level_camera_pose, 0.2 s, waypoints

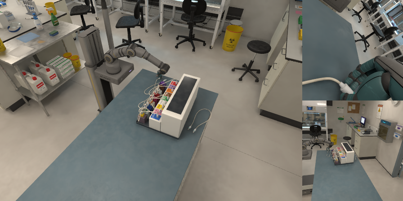R 77 1114 1363, 6 100 3, -35 0 94, 14, tips 13 26 104, 20 53 105, 5 53 105. Base. Camera 1977, -1 72 69, 100 1 0
R519778591506600503465500594014t500500500i500500500m500500500 B500500500

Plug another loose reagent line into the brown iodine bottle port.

R519779590506600502466500594007t500503500i500495500m500495500
